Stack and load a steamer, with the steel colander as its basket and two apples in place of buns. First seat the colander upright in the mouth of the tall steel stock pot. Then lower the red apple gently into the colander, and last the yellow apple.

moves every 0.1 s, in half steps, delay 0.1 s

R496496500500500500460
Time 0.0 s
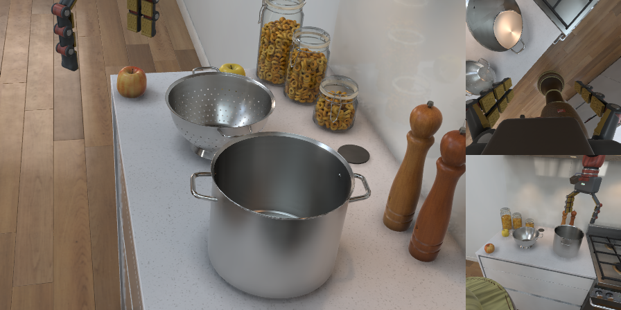C535 R463601451500600500446500416132e373488483

R500504512501500498460
R504518528504500498460
R511538553506500497500
R519554571508500493500
R524564586511500493460
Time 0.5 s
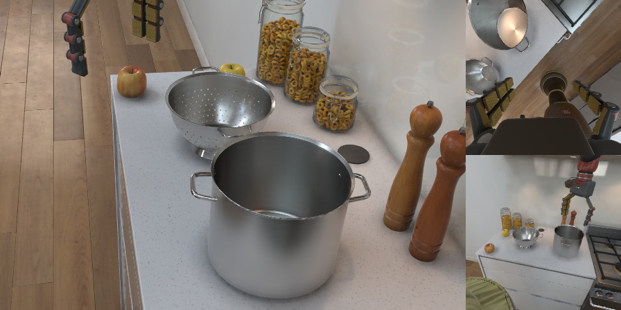C535 R465607458501600503446503416124e375488484

R524564590512500491460
R524564593512500491460
R523566592512500491460
R523568592512500491460
R524566590512500491460
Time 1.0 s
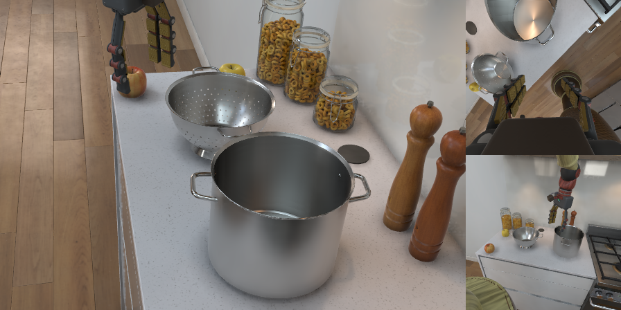C535 R472624482507599512447514417079e383493488

R525566591512500491462
R525566591513500489500
R524566593513500489500
R523566592512500491500
R523570588512500491500
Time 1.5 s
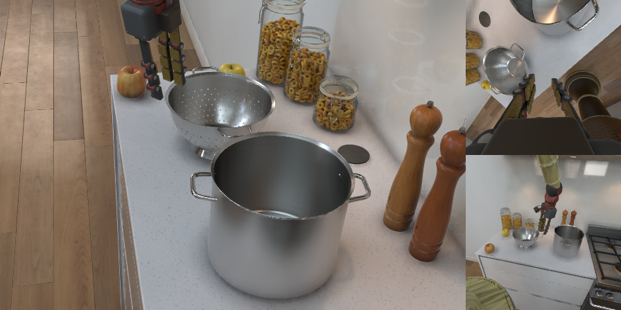C535 R479642505513597521448525419036e394500493

R524576581512500491500
R524580570513500489500
R521580559512500491500
R516568540510500492500
R511548525508500493500
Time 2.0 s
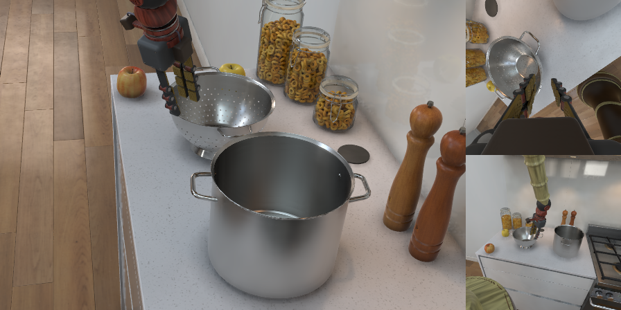C535 R485663524519593530450535421036e407513500

R505524512
hold
hold
R497496498
hold
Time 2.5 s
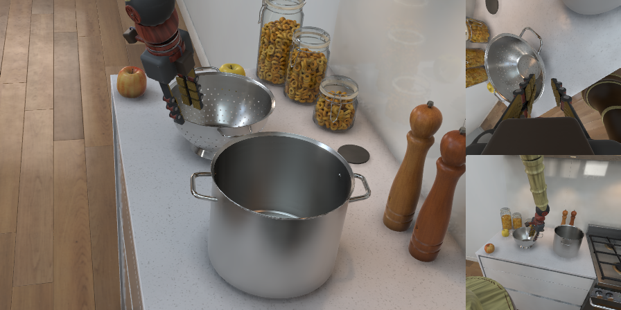C535 R486668526521592533450539422036e410519501

R499502502500500500493
R503512506
R506526513
R508534514
R506534513
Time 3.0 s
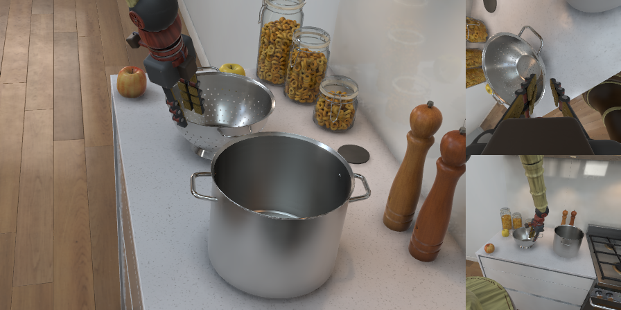C535 R488672528520592533450539422029e412521501

R505528512
R501522510
hold
R497500501
hold
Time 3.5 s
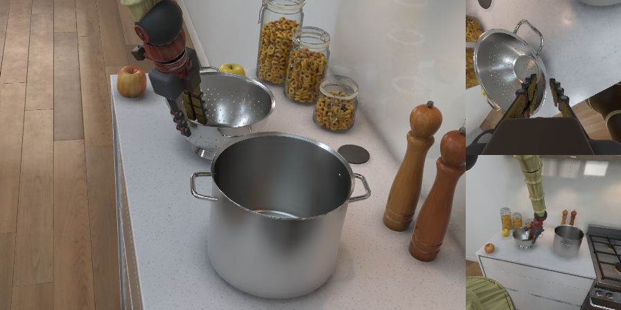C535 R490678530520592533450539422029e416527503

hold
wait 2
R496496500
R494494499
hold
hold
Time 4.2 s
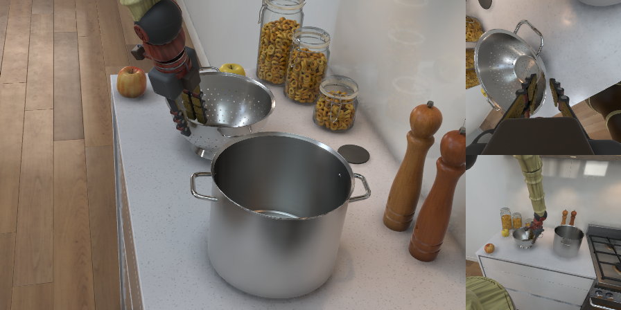C535 R489678530521592533450539422029e416527503

R496496500
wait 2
R497498501
R497500501501500498471
hold
R497498498
hold
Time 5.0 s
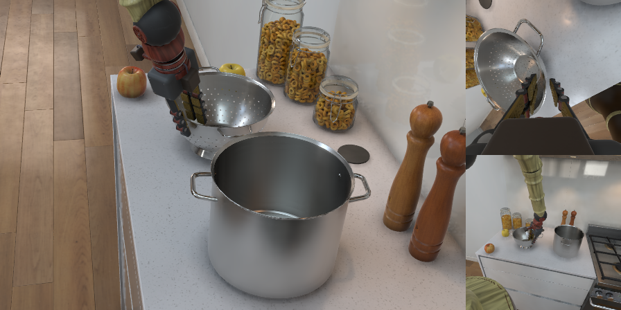C535 R489678530521592533451539422029e416527503

hold
hold
hold
hold
R496496500500500500500
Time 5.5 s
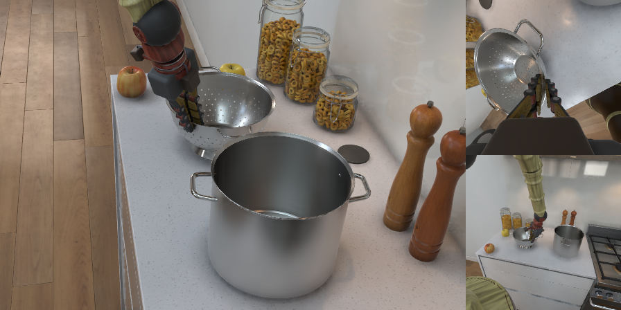C535 R489678530521592533451539422007e416527503

hold
R497494498
R498478496
R500456493
R504424481
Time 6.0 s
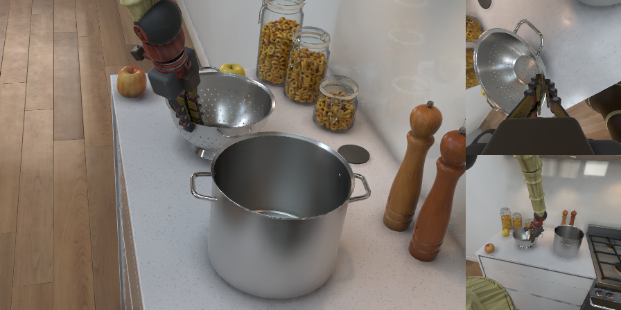C535 R489678530520592532450538422006e416527503

R506404469
R510394455
R514394448
R516396445
R517396443
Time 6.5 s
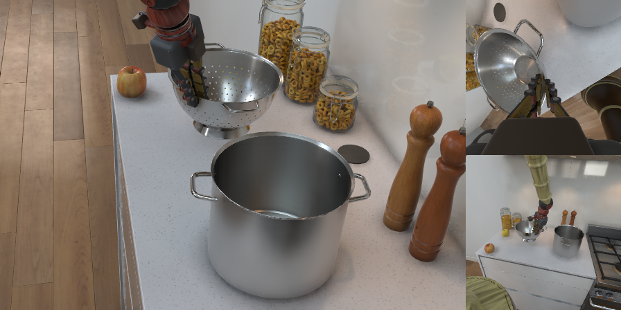C535 R491657522520592532450538422006e407514498

R517398438
R519404432
R522414423
R523426414
R528440405
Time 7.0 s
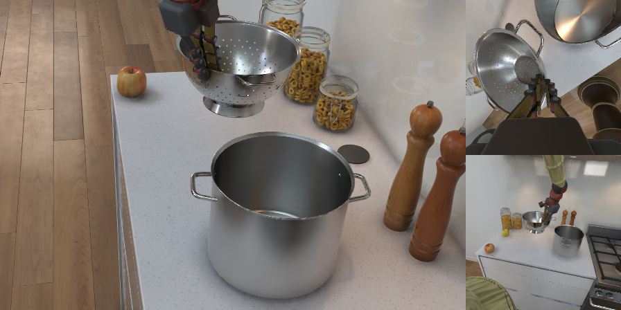C535 R496634506520592532451538422006e400505491

R529454399
R529468394
R528478392
R528486392
R528492392
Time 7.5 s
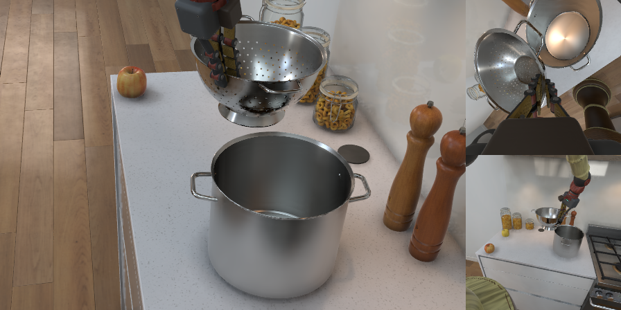C535 R505624480520592533451538422006e402507480

R527494391
R527494393
R526494400
R522494411
R515494435
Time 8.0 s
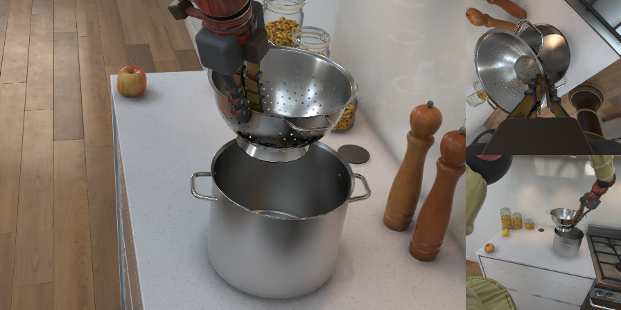C535 R513624453520592533450538422006e409517466

R508494458
R501494482
hold
hold
hold
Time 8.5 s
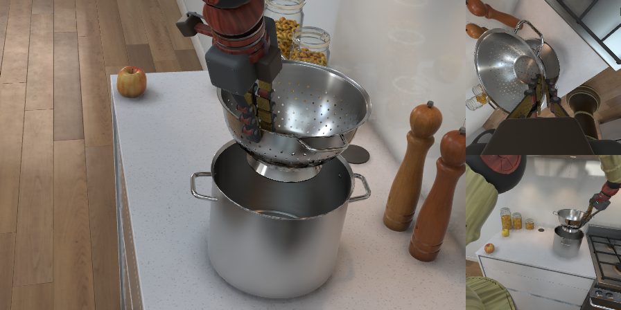C535 R516624443520592532450538422006e411521462

hold
R498518499
R498544503501500498500
R499578506497500501500
R500590504495500501500
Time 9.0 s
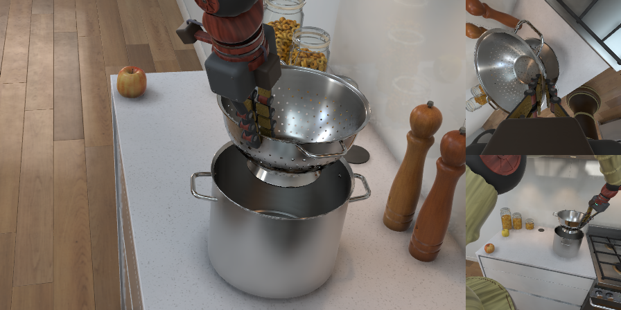C535 R516628443520593532450538422006e412523461

R498590503
R495576501498500499500
R494552499498500499500
R494534499
R496524500
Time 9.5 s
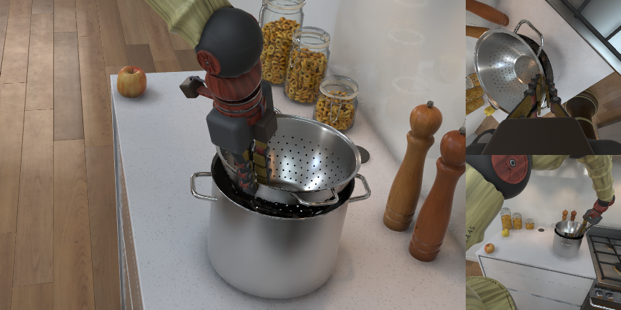C535 R517650444519594528449533420006e418532461

R496522500501500498528
R496512500
hold
hold
hold
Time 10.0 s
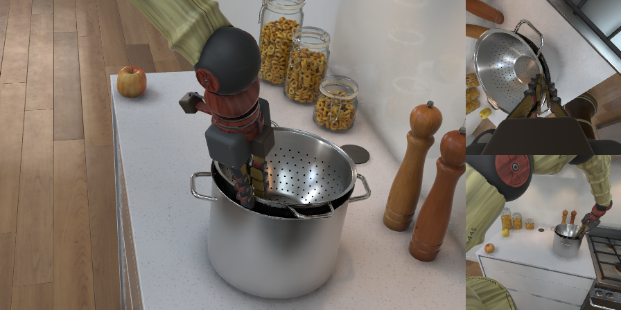C535 R516655444518595527450533420008e419535461

hold
hold
hold
hold
hold
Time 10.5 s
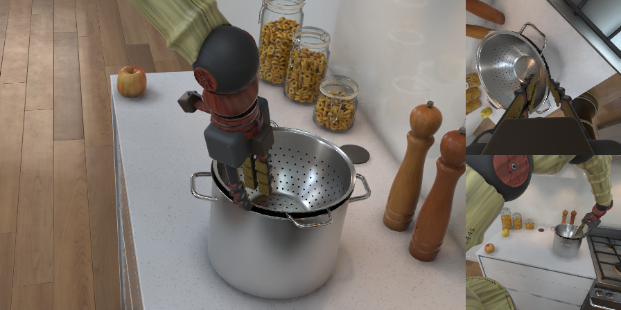C535 R516654444519594527450533420033e419535460

R494478494
R489458496499500502540
R487444522496500502540
R483448562495500504540
R486466596494500503540
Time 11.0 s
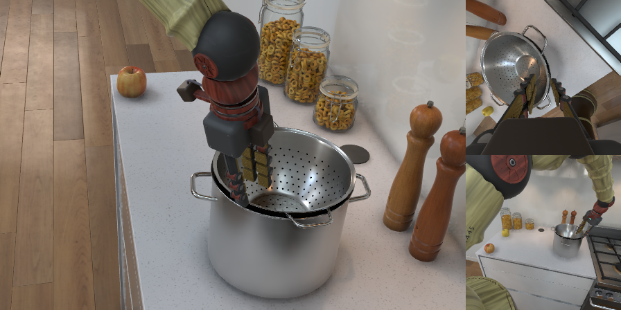C535 R515649444518595527449532420034e417530462

R487486613495498504540
R489502618495498504540
R490504617496500502540
R488502616496500502540
R484500615496500502538
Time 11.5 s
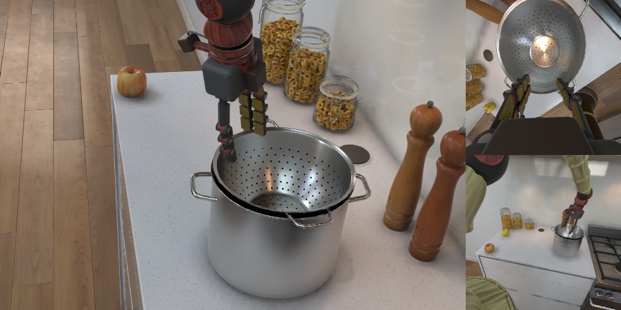C535 R513646472515596522449526418066e415522477

R477502614495500504500
R472506616497500505500
R468510614496500502500
R465514612496500502500
R458516608496500502500
